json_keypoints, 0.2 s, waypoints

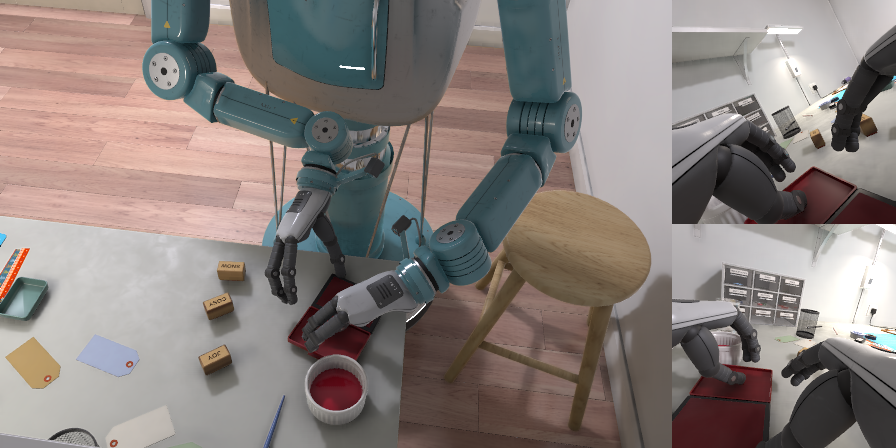R 432 110 28, 43 44 -79, 88 -41 25, 86, tips 15 -4 124, 21 97 125, 4 97 125. L 509 155 28, 32 -50 -80, -79 34 -52, 22, tips 16 -29 124, 21 -66 126, 4 -66 125. Camera 901 338 755, -61 -25 -75, -40 92 1
{"right": {"points": [380.5, 56.9, 122.4, 385.2, 131.5, 14.5, 478.5, 88.3, 40.9], "thumb": [15.3, -3.8, 124.1], "index": [21.0, 97.3, 125.3], "middle": [3.8, 97.4, 125.1]}, "left": {"points": [470.8, 215.0, 124.5, 492.5, 162.0, 17.0, 525.7, 147.8, 39.0], "thumb": [15.5, -28.9, 123.8], "index": [21.1, -66.3, 125.6], "middle": [4.2, -66.1, 125.4]}}

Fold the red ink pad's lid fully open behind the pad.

{"right": {"points": [382.5, 57.8, 126.9, 387.0, 131.4, 17.9, 481.9, 88.8, 46.5], "thumb": [8.9, -5.7, 123.8], "index": [21.0, 97.5, 124.9], "middle": [3.8, 98.3, 125.1]}, "left": {"points": [470.7, 216.2, 135.8, 491.2, 163.7, 27.2, 528.0, 148.2, 51.8], "thumb": [14.5, -24.4, 124.8], "index": [21.1, -67.9, 125.6], "middle": [4.2, -67.7, 125.4]}}
